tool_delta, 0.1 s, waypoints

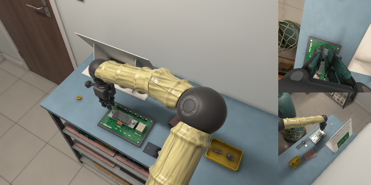R -170 887 621, 0 100 0, 50 0 87, 13. Base. Camera 997, -2 79 61, 100 3 0

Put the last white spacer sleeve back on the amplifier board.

R501500505500500501497 B500500500
